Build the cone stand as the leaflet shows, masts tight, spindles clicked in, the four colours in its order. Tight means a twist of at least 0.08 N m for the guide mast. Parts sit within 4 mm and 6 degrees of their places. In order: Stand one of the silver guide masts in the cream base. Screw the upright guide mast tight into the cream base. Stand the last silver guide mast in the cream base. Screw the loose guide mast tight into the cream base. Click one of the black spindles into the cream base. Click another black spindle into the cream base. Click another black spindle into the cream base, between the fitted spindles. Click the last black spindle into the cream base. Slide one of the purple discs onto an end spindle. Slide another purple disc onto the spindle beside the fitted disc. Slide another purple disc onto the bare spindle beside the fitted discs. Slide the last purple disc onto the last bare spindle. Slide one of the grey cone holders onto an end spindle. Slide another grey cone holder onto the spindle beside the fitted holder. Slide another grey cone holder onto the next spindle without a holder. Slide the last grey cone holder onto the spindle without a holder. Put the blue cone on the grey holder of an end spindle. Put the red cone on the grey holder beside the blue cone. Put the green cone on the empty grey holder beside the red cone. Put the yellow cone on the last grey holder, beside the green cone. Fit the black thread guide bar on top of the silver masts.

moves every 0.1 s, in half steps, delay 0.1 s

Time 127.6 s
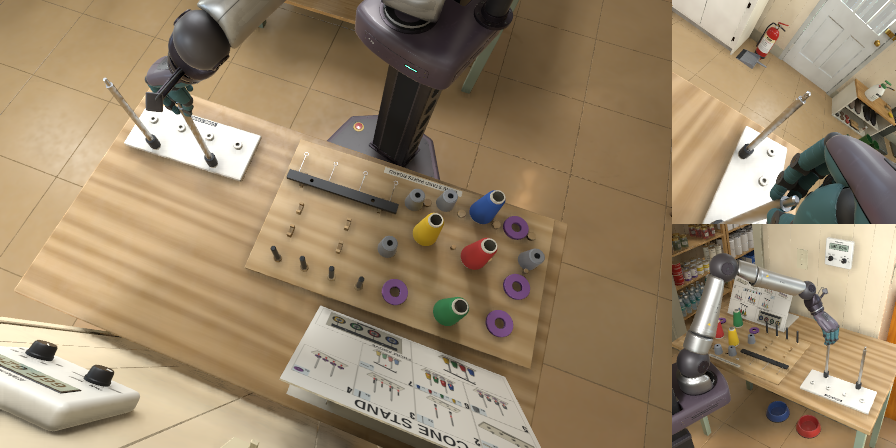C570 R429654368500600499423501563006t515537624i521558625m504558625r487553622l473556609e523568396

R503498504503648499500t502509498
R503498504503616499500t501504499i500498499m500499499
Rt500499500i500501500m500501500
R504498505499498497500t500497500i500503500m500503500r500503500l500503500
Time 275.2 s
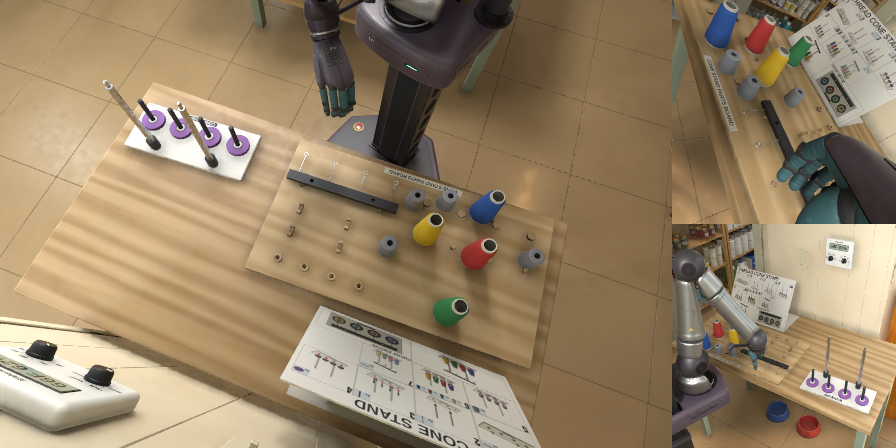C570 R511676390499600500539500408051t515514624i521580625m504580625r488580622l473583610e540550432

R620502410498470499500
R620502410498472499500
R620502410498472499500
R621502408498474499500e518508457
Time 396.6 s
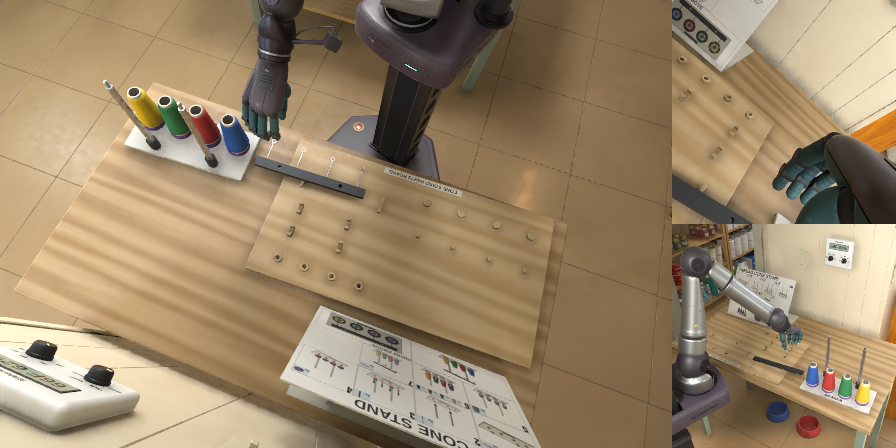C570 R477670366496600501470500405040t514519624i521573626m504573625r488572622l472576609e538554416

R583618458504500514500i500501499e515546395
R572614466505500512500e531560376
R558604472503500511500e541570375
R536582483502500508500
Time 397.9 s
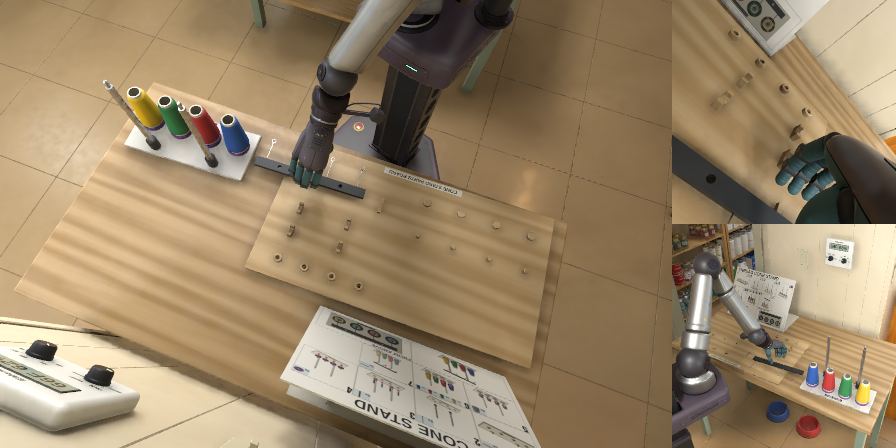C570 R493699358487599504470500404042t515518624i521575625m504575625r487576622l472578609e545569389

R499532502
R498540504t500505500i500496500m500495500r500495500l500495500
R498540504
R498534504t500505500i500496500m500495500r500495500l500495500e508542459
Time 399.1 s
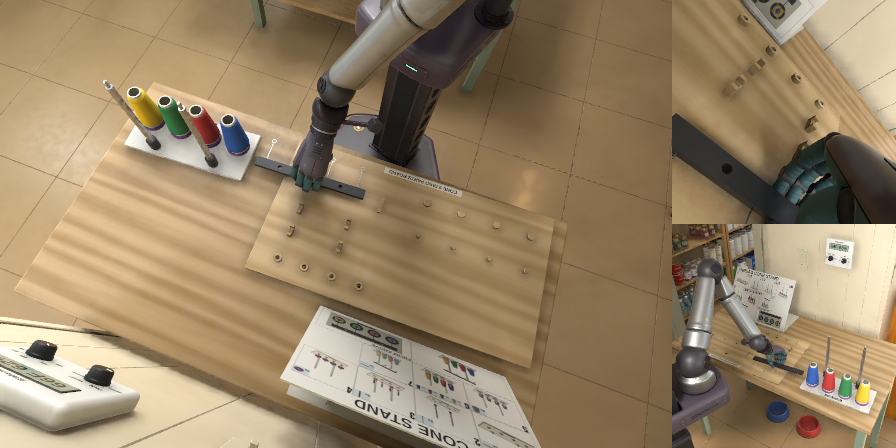C570 R493707357487599504470500405023t515526625i521563625m504563625r487562622l472563609e548580378

Ri500496500r500501500l500495500
Ri500495500l500495500
Rt500506499i500498499m500499499l500501500
Rt501514497i500494498m500496499r500498499
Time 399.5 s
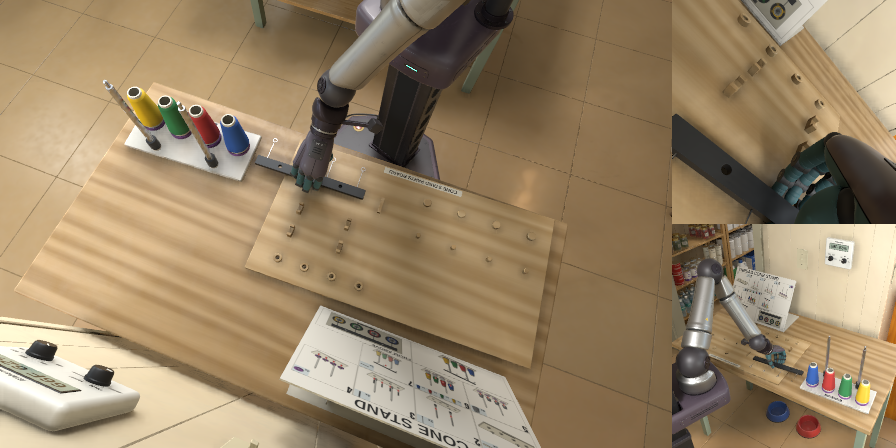C570 R493707357487599504470500405024t515524625i521561626m504564625r487563622l472557609e548579378

Rt501522494i499491496m501495498r500497499
R498498504500502500500t502521494i499488496m501495499r500496499
Rt501521493i499486495m500494498l500499500
R498498504m500494498r501497499
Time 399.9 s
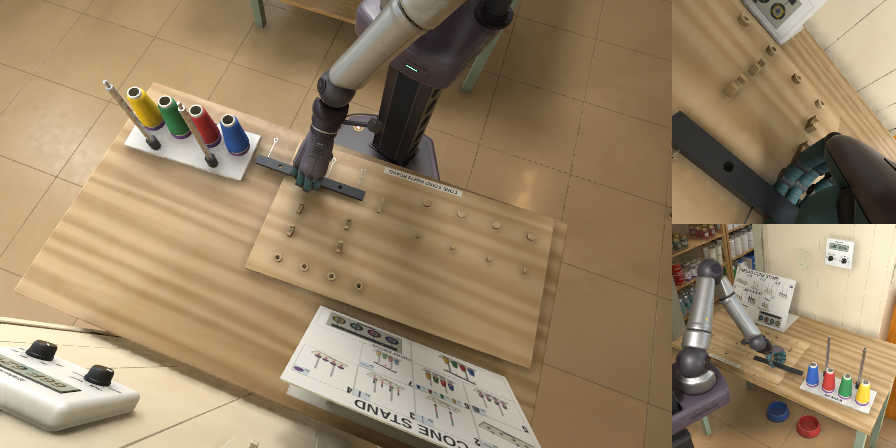C570 R493707357487599504470500405019t516528624i521562625m504562625r487561622l472560609e548579378

Rr501497499
R501498503498498499500t501520494
hold
hold
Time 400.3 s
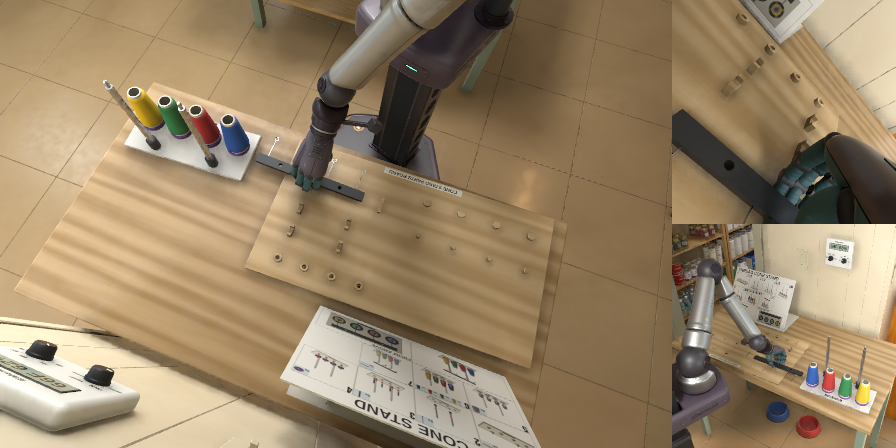C570 R492707357487599504470500405019t516528624i521562625m504562625r488561622l472558609e547580378

hold
hold
R499490502
R501478503
R501456503
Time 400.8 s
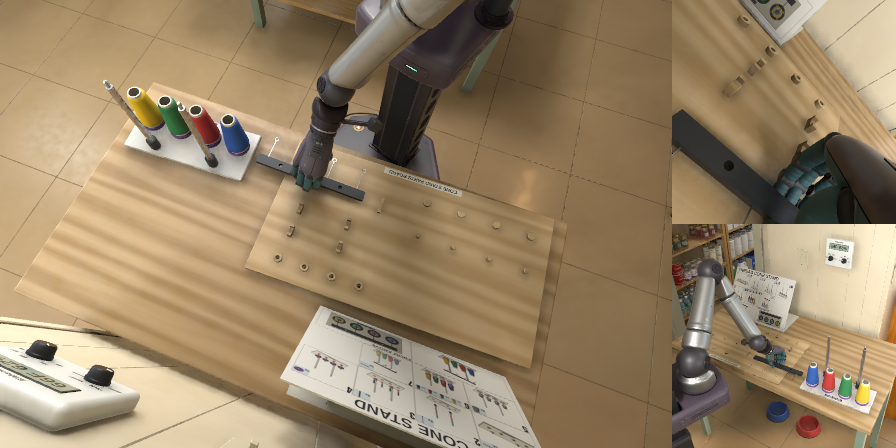C570 R493707357487599504470500404019t516528624i521562625m504562625r488561622l472558609e547579379

R500436504e498436564
R494408506e491412599
R486386509e482396633
R475370516498500499500
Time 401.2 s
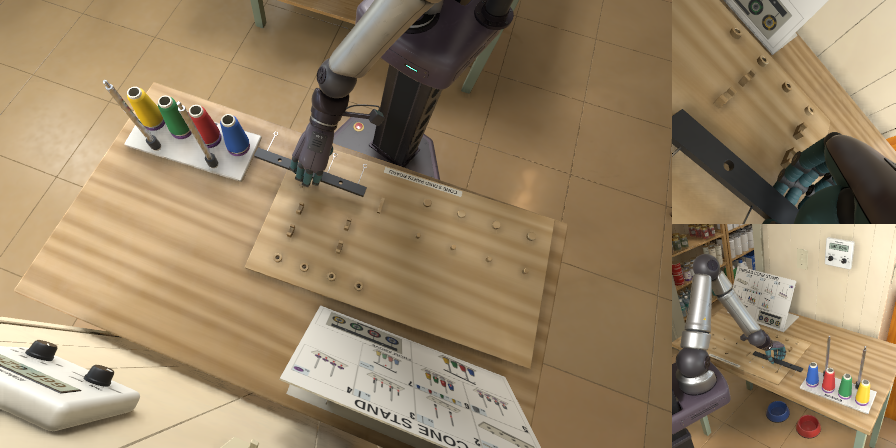C570 R492696358487599504470500405019t516528624i521562625m504562625r488561622l472558609e546566392

R461366527498498499500
R442370537t500521494
R422378545
R408392553
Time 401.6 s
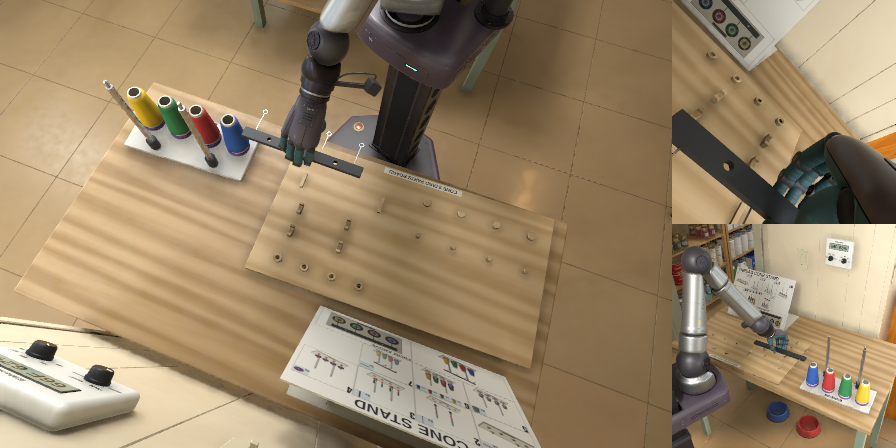C570 R486676361488599502471499404019t516528624i521562625m504562625r488561622l472558609e542553417

R398408564500498500500
R393424570e491496518
R386434573501498498500
R381440571501498498500
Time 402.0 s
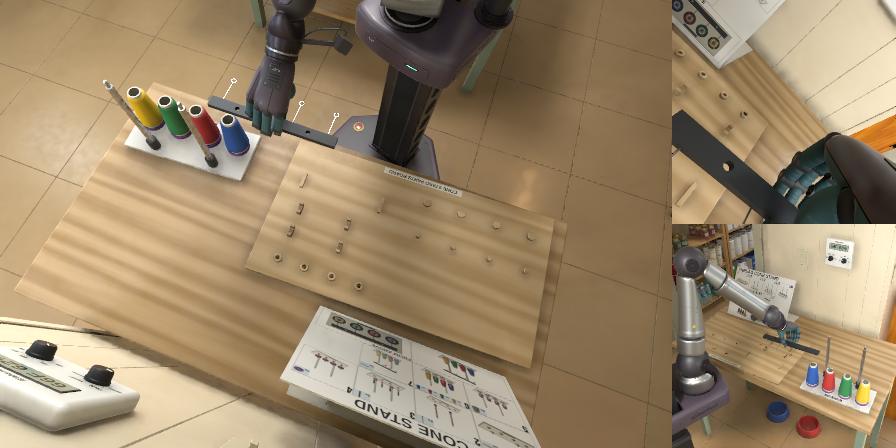C570 R470661370488599502472498404019t516528624i521562625m504562625r488561622l472558609e540552423

R377444566
R374444558501498498500
R371444547
R370444528498498499500e423536445
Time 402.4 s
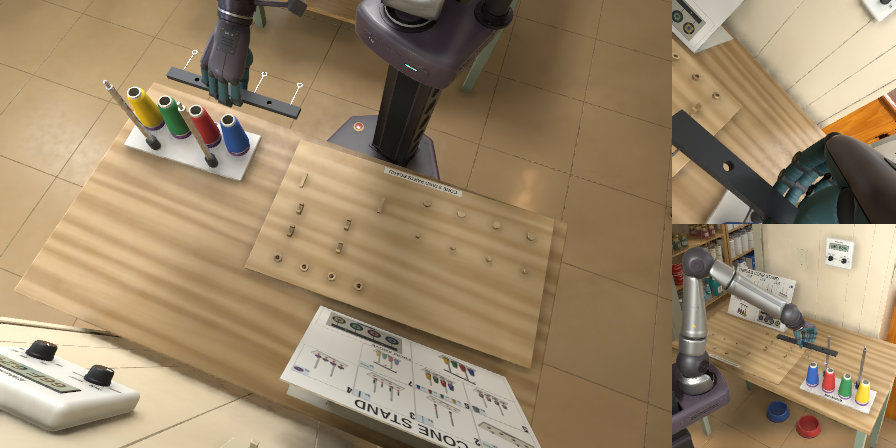C570 R451652380489599502473499404019t516528624i521562625m504562625r488561622l472558609e532554417

R368446510
R369450483498498499500
R375456463
R388472455
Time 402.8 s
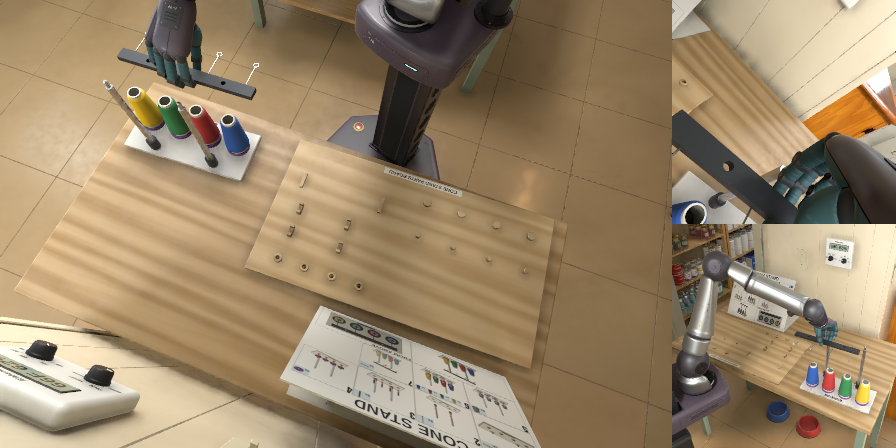C570 R430644380490599501474499404019t516528624i521562625m504562625r488561622l472558609e519562409

R406490455
R435510468t499521493r500498499e443546470
R463522480
R483520493
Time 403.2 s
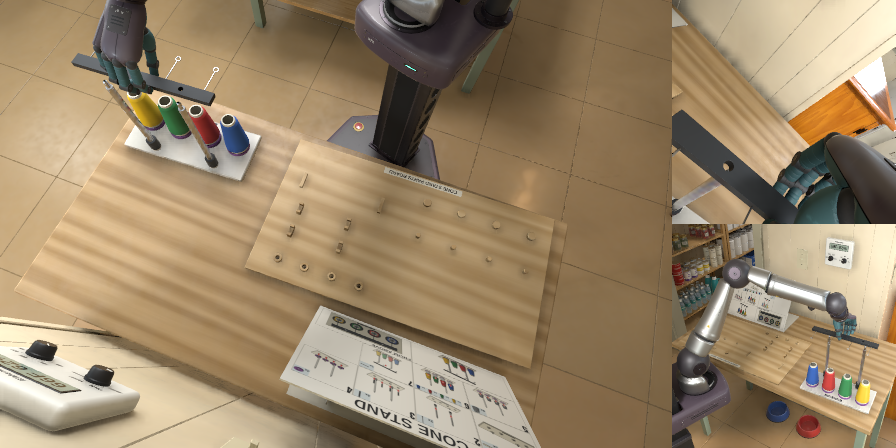C570 R415643374490600501474499403019t516528624i521562625m504562625r488561622l472558609e508569404

hold
hold
hold
R502498501
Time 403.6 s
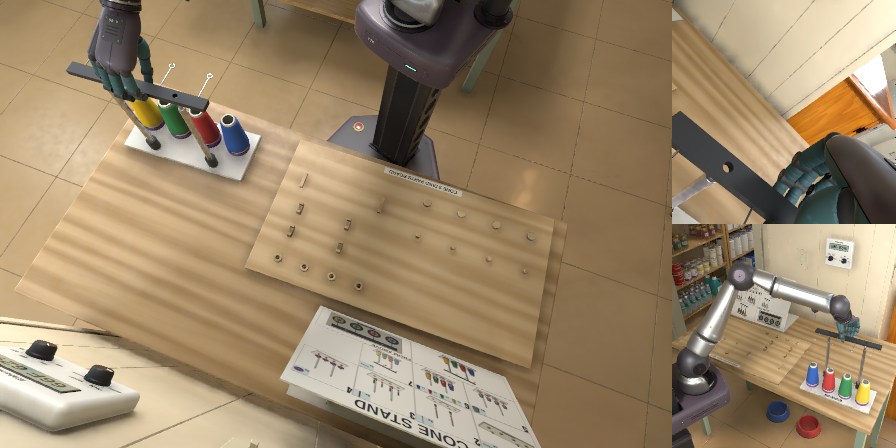C570 R414645373490599501474498403019t515528624i521562625m504562625r487561621l472558609e507570403

hold
R502498501
hold
R503498499
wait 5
R503502504
R503504504501502498500
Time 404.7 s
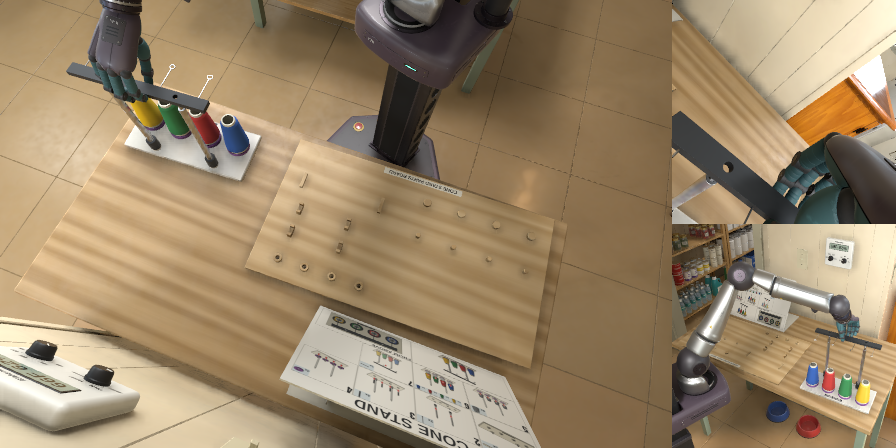C570 R414645372490599501474498403019t515528624i521562625m504562625r487561621l472558609e508570403

R503508504
R501510503
R501512503
R501514503
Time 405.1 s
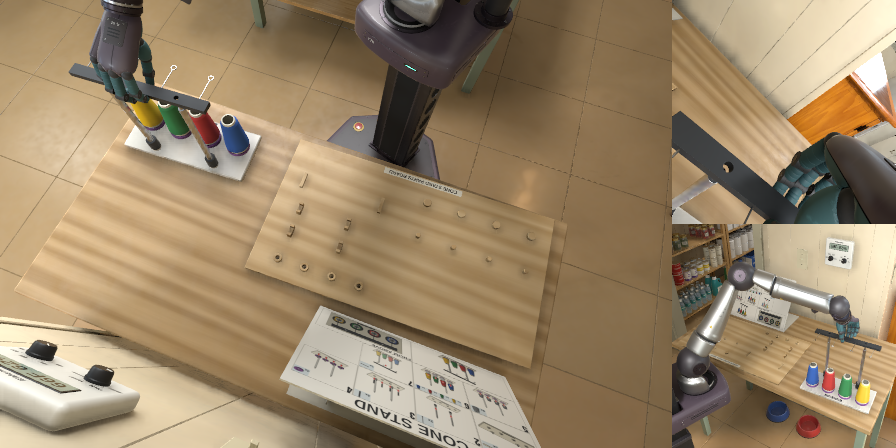C570 R414646373491600502473499404019t515528624i521562625m504562625r487561621l472558609e507571403

R501514503
R502512501
R502512501
R502512501
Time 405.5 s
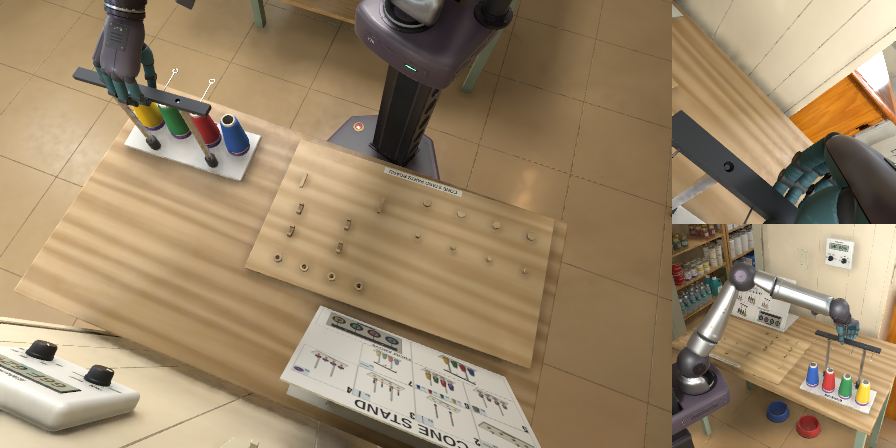C570 R414649373491600502473499404019t515528624i521562625m504562625r487561621l472558609e507571402

R501512503
R501510503r500499500
hold
hold
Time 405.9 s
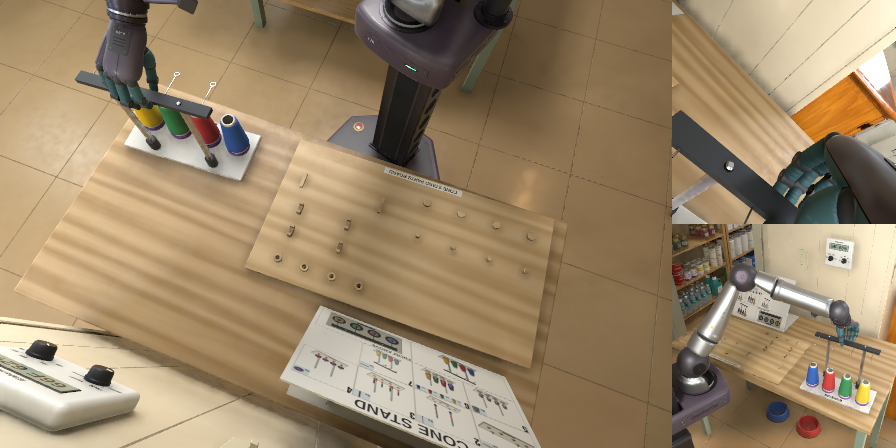C570 R414651373491600502473499404019t515528624i521562625m504562625r487562622l472558609e506572402

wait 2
Rt500511497i500493498m500497499
R502496501t501500500i500499500m500499500r500499500
R502486501t500498500i500502500m500502500r500502500l500502500
R504474502t500496500i500504500m500504500r500505500l500505500
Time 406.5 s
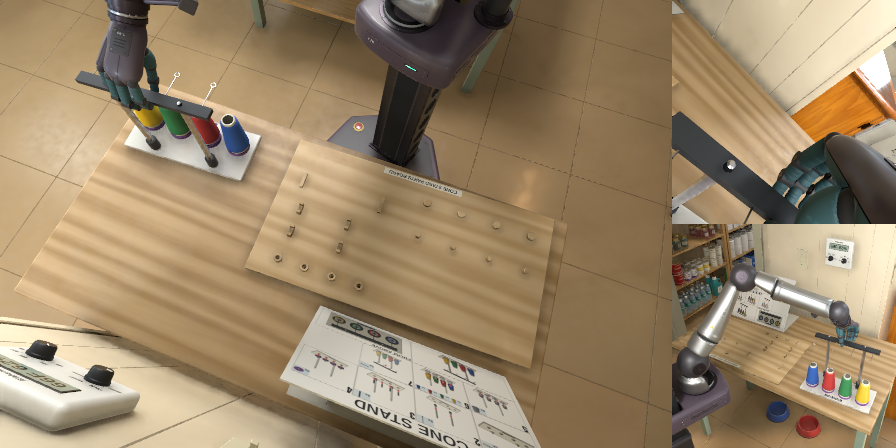C570 R414651373491600502473499404021t516526625i521562626m504562625r487562622l472558609e506572402

R504454505t499491500i500512500m500511500r500513500l500514500
R513440509t499500500i500503500m500503500r500504500l500508500
R534434520t500491500i500511500m500511500r500511500l500513500e539468516
R562438533t500488500i500514500m500514500r500512500l500515500e561454526
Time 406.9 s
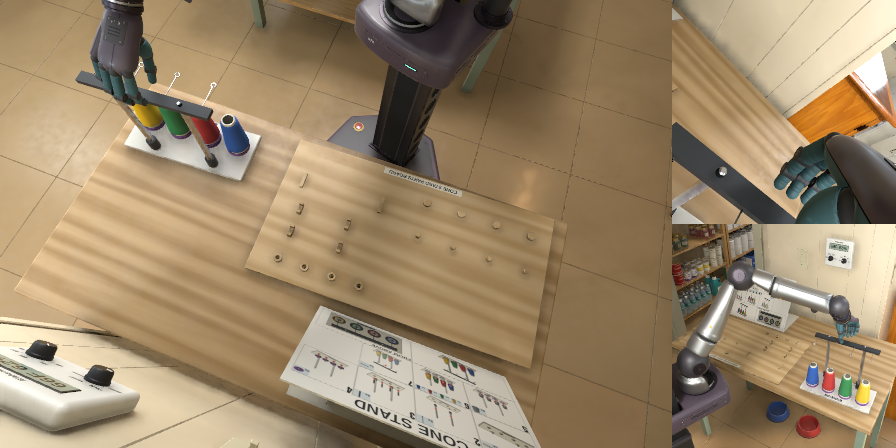C570 R415643374491600502473499404035t515521625i521571626m504571625r487572622l472571609e509568404

R587446546i500513500r500512500l501513500e581442539
R603456554r500508499e592438553
R603468557t500498500l500504500e591442559
R595478552m500501500
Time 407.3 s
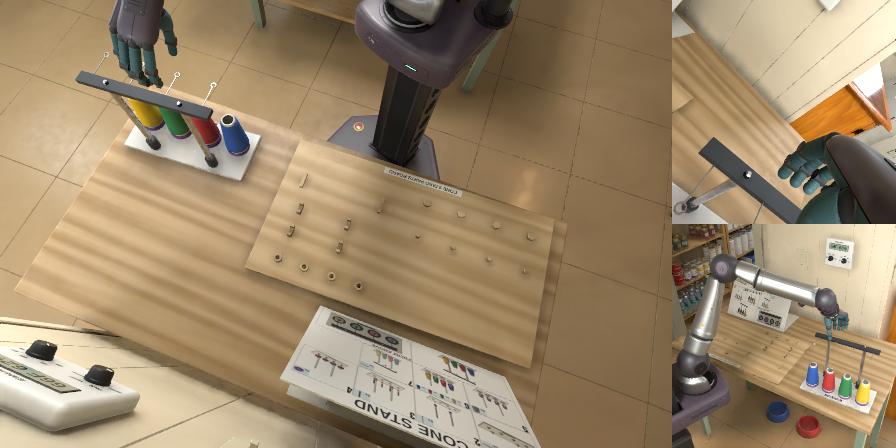C570 R430635381490599501473499404060t515509625i521584626m504584625r487585621l473585610e523559412

R573486541
R552492530
R531496519
hold
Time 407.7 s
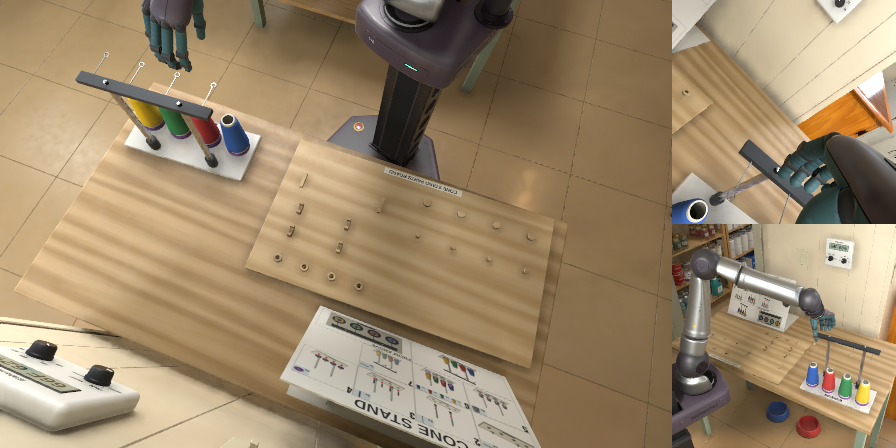C570 R440634387490600501473499404061t515509625i521584626m504584625r487585621l472587610e532554419

hold
hold
hold
hold
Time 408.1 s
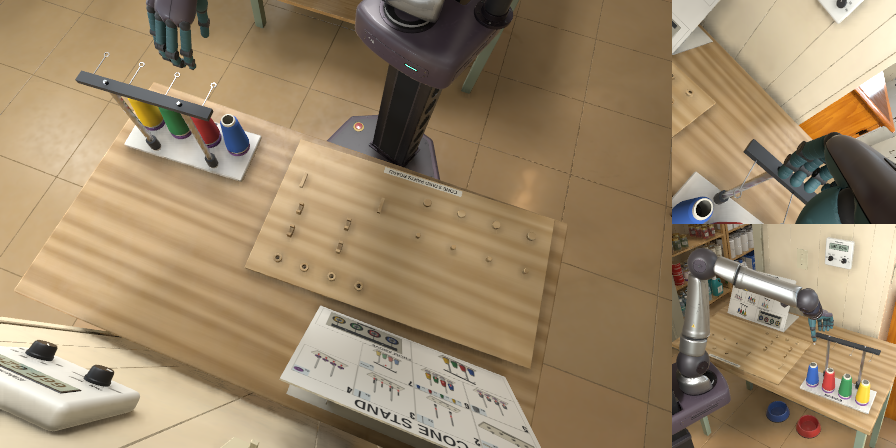C570 R440634387491600502473499404061t515509625i521584626m504584625r487585621l472587610e532554420

hold
hold
hold
hold
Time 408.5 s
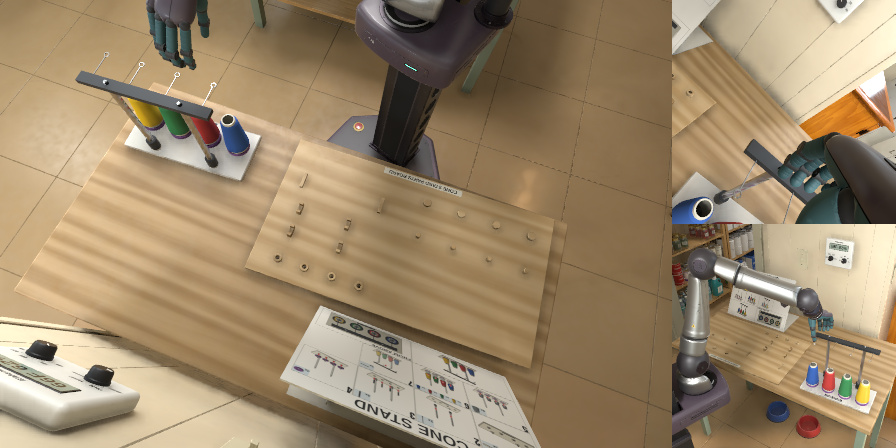C570 R440634387491600502473499404061t515509625i521584626m504584625r487585621l472587610e532554420

hold
hold
hold
hold
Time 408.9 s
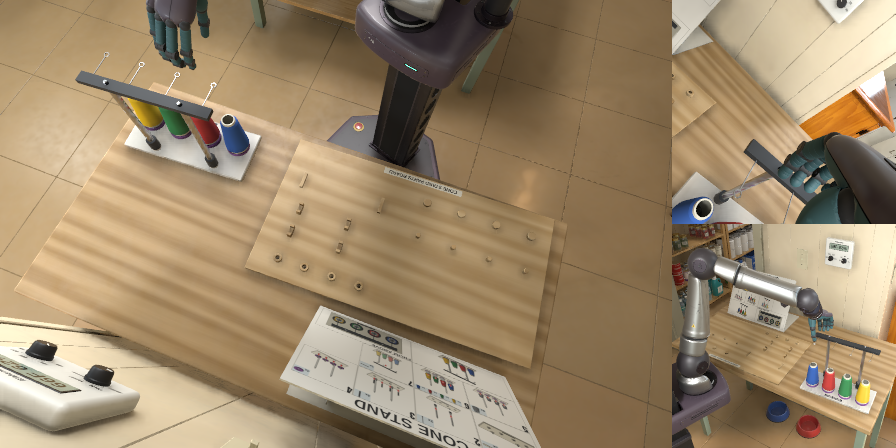C570 R440634387491600502473499404061t515509625i521584626m504584625r487585621l472587610e532554420

done
